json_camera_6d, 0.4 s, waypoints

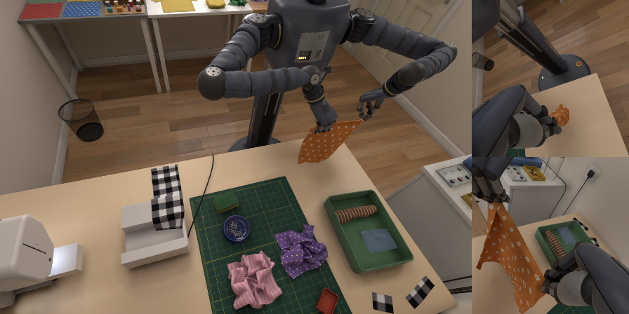R 325 -121 896, 1 43 90, 76 59 -28, 0, tips 14 45 124, 21 53 126, 4 50 125, -12 47 122, -28 49 110. L 537 -168 938, 12 78 62, 56 46 -69, 0, tips 11 -49 123, 21 -43 123, 3 -57 128, -13 -47 121, -28 -49 110. Base. Camera 1677, 8 -58 -81
{"right": {"position": [0.325, -0.121, 0.896], "rotation": [0.651, -0.688, 0.320, 0.759, 0.586, -0.284], "gripper": 0.000, "thumb": [0.014, 0.045, 0.124], "index": [0.021, 0.053, 0.126], "middle": [0.004, 0.050, 0.125], "ring": [-0.012, 0.047, 0.122], "little": [-0.028, 0.049, 0.110]}, "left": {"position": [0.537, -0.168, 0.938], "rotation": [0.818, -0.428, 0.385, 0.564, 0.460, -0.686], "gripper": 0.000, "thumb": [0.011, -0.049, 0.123], "index": [0.021, -0.043, 0.123], "middle": [0.003, -0.057, 0.128], "ring": [-0.013, -0.047, 0.121], "little": [-0.028, -0.049, 0.110]}, "base": [0.000, 0.000, 0.000]}

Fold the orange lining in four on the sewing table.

{"right": {"position": [0.315, -0.146, 0.913], "rotation": [0.658, -0.695, 0.291, 0.752, 0.623, -0.213], "gripper": 0.000, "thumb": [0.018, 0.073, 0.110], "index": [0.019, 0.034, 0.118], "middle": [0.005, 0.042, 0.121], "ring": [-0.012, 0.047, 0.122], "little": [-0.028, 0.049, 0.110]}, "left": {"position": [0.532, -0.193, 0.955], "rotation": [0.815, -0.432, 0.387, 0.566, 0.450, -0.691], "gripper": 0.000, "thumb": [0.018, -0.072, 0.111], "index": [0.019, -0.033, 0.117], "middle": [0.005, -0.042, 0.121], "ring": [-0.013, -0.048, 0.121], "little": [-0.028, -0.049, 0.110]}, "base": [0.000, 0.000, 0.001]}
